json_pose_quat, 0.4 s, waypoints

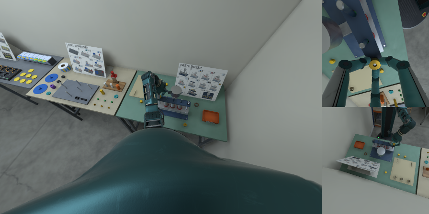R 586 -57 199, 0 1 -100, -30 95 1, 23, tips 0 -22 152, 17 10 152, -16 9 152. Base. Camera 96 -7 902, 48 -6 -87, -12 -99 0
{"arm": {"position": [0.586, -0.057, 0.199], "rotation": [0.000, -0.150, 0.989, 0.003], "gripper": 0.023, "thumb": [0.000, -0.022, 0.152], "index": [0.017, 0.010, 0.152], "middle": [-0.016, 0.009, 0.152]}, "base": [0.000, 0.000, 0.000]}

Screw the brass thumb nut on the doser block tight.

{"arm": {"position": [0.586, -0.057, 0.200], "rotation": [-0.001, 0.270, 0.963, 0.004], "gripper": 0.008, "thumb": [0.000, 0.005, 0.138], "index": [-0.013, -0.007, 0.131], "middle": [0.013, -0.008, 0.130]}}
